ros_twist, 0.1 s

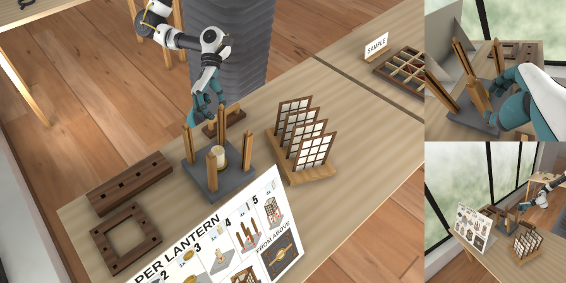R 423 -489 165, 71 -9 -70, -9 -99 3, 31, tips 15 24 125, 24 70 125, 7 70 125, -10 42 64, -22 39 59. Base. Camera 897 -908 833, -47 39 -79, 67 74 -3

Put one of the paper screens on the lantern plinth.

twist: {linear: {x: -0.032, y: 0.133, z: 0.018}, angular: {x: 0.01, y: 0.39, z: 0.35}}
gripper: {position: 0.031}
thumb: {thumb_x: 0.000, thumb_y: 0.000, thumb_z: 0.000}
index: {index_x: 0.000, index_y: 0.000, index_z: 0.000}
middle: {middle_x: 0.000, middle_y: 0.000, middle_z: 0.000}
ring: {ring_x: 0.000, ring_y: -0.009, ring_z: 0.008}
little: {little_x: 0.000, little_y: 0.000, little_z: 0.000}
cmd_vel: {linear: {x: 0.000, y: 0.000}, angular: {z: 0.00}}
